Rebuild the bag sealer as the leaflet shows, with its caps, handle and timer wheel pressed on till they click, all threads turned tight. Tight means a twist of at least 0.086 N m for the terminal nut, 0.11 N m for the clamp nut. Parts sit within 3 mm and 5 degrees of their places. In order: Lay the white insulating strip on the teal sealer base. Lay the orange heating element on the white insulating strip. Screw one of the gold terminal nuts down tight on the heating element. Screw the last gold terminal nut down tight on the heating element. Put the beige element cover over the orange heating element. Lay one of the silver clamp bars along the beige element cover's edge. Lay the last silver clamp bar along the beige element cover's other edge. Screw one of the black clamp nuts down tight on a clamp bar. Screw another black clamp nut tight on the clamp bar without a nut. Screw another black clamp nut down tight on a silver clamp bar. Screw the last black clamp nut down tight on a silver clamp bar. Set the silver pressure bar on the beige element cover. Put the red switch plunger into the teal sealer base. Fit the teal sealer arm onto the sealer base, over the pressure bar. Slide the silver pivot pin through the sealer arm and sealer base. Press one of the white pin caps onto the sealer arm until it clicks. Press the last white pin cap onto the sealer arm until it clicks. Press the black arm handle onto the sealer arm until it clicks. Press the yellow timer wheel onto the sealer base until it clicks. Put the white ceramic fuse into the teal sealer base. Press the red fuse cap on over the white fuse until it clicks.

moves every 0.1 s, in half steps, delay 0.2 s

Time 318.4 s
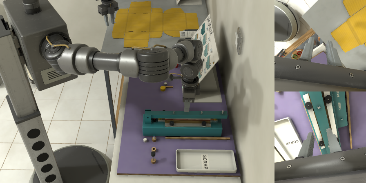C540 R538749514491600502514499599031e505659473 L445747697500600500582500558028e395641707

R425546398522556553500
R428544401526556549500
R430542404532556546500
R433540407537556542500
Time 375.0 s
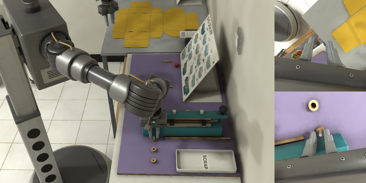C540 R504781505500600500400500506019e495678454 L445746697500600500582500558028e395641708

hold
R500500500500500500482
hold
hold
hold
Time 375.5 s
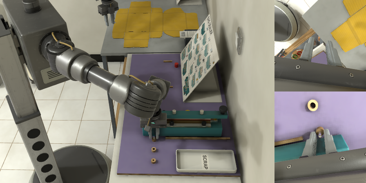C540 R504782505500600501400500506019e495679454 L445746697500600500582500558028e395641708

hold
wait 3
R500488500
R500476500
R500462500
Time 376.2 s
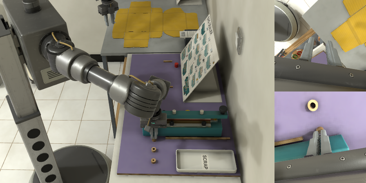C540 R504782505500600500400500506005e495679454 L445746697500600500582500558028e395641708

R499450498
R500430500
R501416502
R502404509498496501500
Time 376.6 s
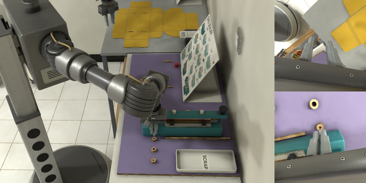C540 R504773505500600501400500506005e494676452 L445746697500600500582500558028e395641708

R507404520498492501500e505456506
R520426554498486501500e535444546
R533454587498482501500e559444584
R543480611497480500500e571458613
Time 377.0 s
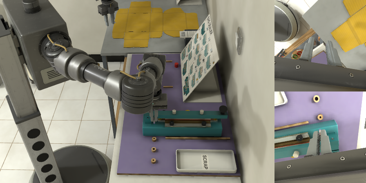C540 R505754507500600501400500502005e492669450 L445746697500600500582500558028e395641708

R545502617500480500500e564478617
R537538598502480499500
R526564567502482499500
R514566538502486499500
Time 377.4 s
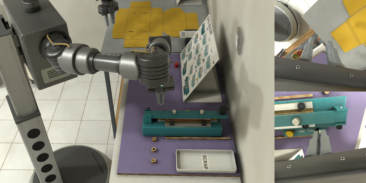C540 R513751529499600499401499488005e505660471 L445747698500600500582500558028e395641708

R507548518502492499500
R502524506
R500508500
hold
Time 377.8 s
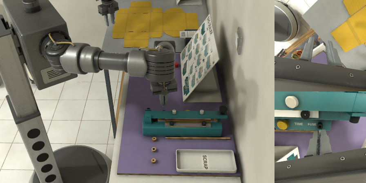C540 R516763537500600500402500479005e510666483 L445746697500600500582500558028e395641708

hold
hold
R500510500501500502500
R500520500
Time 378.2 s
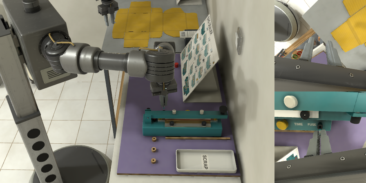C540 R516763537500600500402500479005e511667483 L445746697500600500582500558028e395641708

R499522498
R500516500
hold
hold
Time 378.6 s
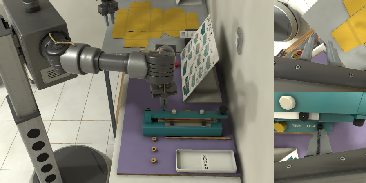C540 R516767537499600500402500479005e511669483 L445746697500600500582500558028e395641708

R500500500502500499500
hold
hold
R499502498
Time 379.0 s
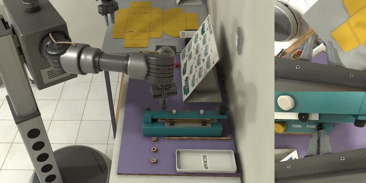C540 R516767537500600501402500479005e511670483 L445746697500600500582500558028e395641708

R499504498
R499506498
R500508500
hold
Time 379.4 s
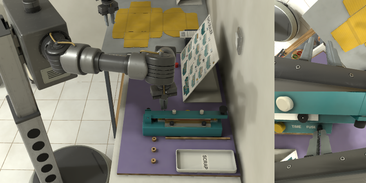C540 R516768537500600501402500479005e511670483 L445746697500600500582500558028e395641708

hold
hold
R500494500
R500482500
R500474500
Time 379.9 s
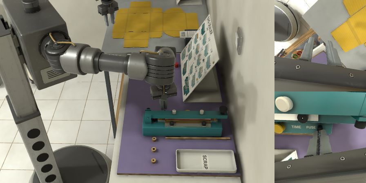C540 R516768537500600501402500479005e511670483 L445746697500600500582500558028e395641708

R500472500497500500500
R500482500
hold
hold
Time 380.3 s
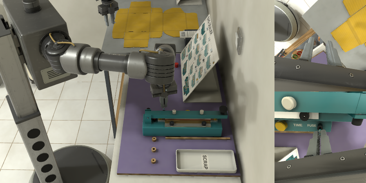C540 R516764537500600501402500480005e510668482 L445746697500600500582500558028e395641708

R500500500
hold
R500504500
R500514500503500500500
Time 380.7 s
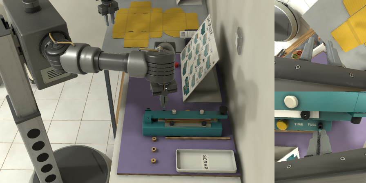C540 R516763537500600500402500479005e511667483 L445746697500600500582500558028e395641708

R500522500
R500520500e501506504
R500514500
hold
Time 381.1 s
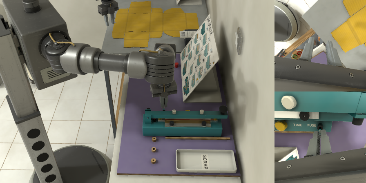C540 R516766537500600501402500479005e511669482 L445746697500600500582500558028e395641708

hold
hold
hold
R500502497
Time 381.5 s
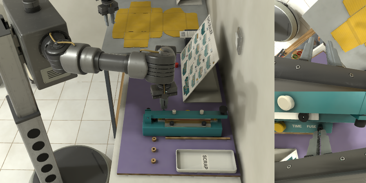C540 R516767537500600501402500479005e511669483 L445746697500600500582500558028e395641708

R500504497
R500508500
R500508500
R500506500
hold
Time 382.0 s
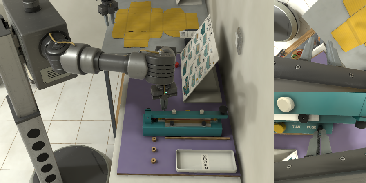C540 R516768537500600501402500479005e511670483 L445746697500600500582500558028e395641708

hold
R500494500
R500482500
R500474500
